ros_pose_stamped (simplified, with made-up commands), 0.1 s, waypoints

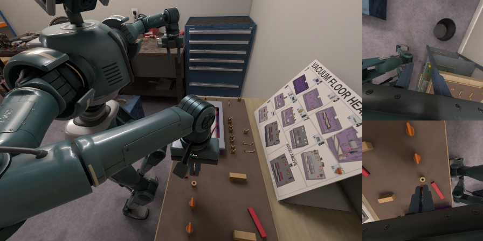R 418 -280 97, 0 0 -100, -100 2 0, 4. L 260 346 165, 0 1 -100, 100 0 0, 40. Base. Camera 430 -528 507, -13 74 -66, 99 14 -4
right_pose: {position: {x: 0.4182, y: -0.2801, z: 0.0966}, orientation: {x: -0.701, y: 0.713, z: -0.001, w: 0.001}}
right_gripper: {position: 0.0039}
left_pose: {position: {x: 0.2601, y: 0.3463, z: 0.1648}, orientation: {x: -0.709, y: -0.705, z: -0.002, w: 0.003}}
left_gripper: {position: 0.0399}
base: {forward: 0.0000, left: 0.0000, turn_left: 0.000}

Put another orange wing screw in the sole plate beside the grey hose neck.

right_pose: {position: {x: 0.4142, y: -0.2504, z: 0.1166}, orientation: {x: -0.745, y: 0.668, z: 0.000, w: 0.000}}
right_gripper: {position: 0.0000}
left_pose: {position: {x: 0.2610, y: 0.3459, z: 0.1652}, orientation: {x: -0.707, y: -0.707, z: -0.001, w: 0.002}}
base: {forward: 0.0001, left: -0.0001, turn_left: 0.000}
